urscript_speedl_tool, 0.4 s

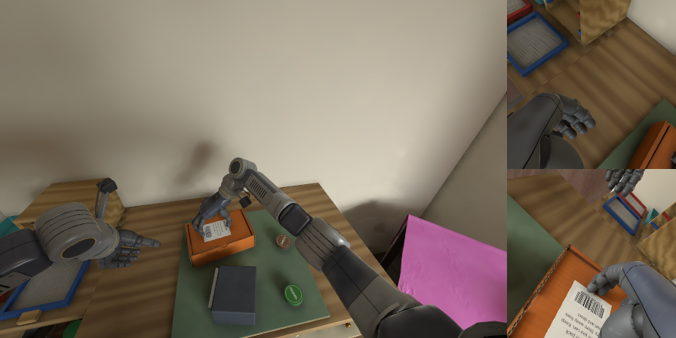R -133 555 452, 0 100 0, -93 0 -36, 78, tips 15 0 123, 24 90 125, 6 96 123, -10 40 66, -22 39 59. L -284 463 319, 50 77 39, 87 -46 -19, 60, tips 15 -9 124, 21 -84 125, 4 -84 125, -12 -85 122, -27 -87 110. Base. Camera 644, 0 56 83, 100 0 0

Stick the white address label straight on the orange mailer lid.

speedl(in_tool([-0.001, 0.000, -0.001, 0.00, 0.00, 0.00]), a=5) # right
rq_move(152) # right
set_thumb([0.001, 0.023, -0.003]) # right
set_index([0.000, -0.007, 0.000]) # right
set_middle([0.000, -0.015, 0.000]) # right
set_ring([0.000, 0.000, -0.013]) # right
set_little([0.004, 0.000, -0.008]) # right
speedl(in_tool([0.000, 0.000, 0.000, 0.00, 0.00, 0.00]), a=5) # left
rq_move(97) # left
set_thumb([0.000, 0.000, 0.000]) # left
set_index([0.000, 0.000, 0.000]) # left
set_middle([0.000, 0.000, 0.000]) # left
set_ring([0.000, 0.000, 0.000]) # left
set_little([0.000, 0.000, 0.000]) # left
set_base([0.000, 0.000, 0.000])
